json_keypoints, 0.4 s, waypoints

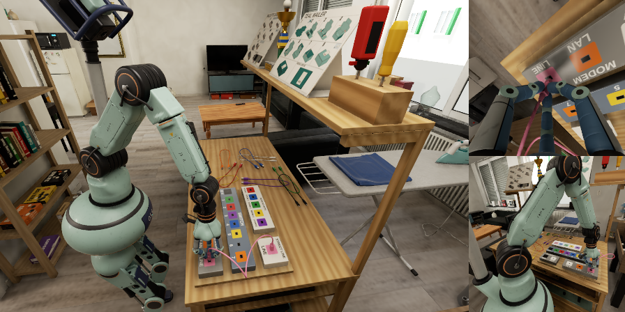R 348 -274 906, -1 -15 -99, 91 42 -7, 8, tips 0 -13 145, 8 4 144, -11 7 145. Base. Camera 353 -772 1580, 14 85 -50, 99 -16 0
{"arm": {"points": [349.3, -256.1, 1024.8, 335.4, -279.3, 907.1, 360.4, -267.8, 905.1], "thumb": [0.0, -12.9, 145.3], "index": [8.0, 4.4, 144.5], "middle": [-11.3, 6.9, 145.0]}, "base": [0.0, 0.0, 0.000]}

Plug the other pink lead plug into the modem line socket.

{"arm": {"points": [349.2, -255.6, 1017.4, 338.7, -277.5, 899.5, 356.9, -269.1, 898.0], "thumb": [-1.0, -3.4, 140.8], "index": [4.8, 2.4, 143.1], "middle": [-0.3, -4.0, 136.9]}, "base": [-0.2, -0.1, 0.000]}
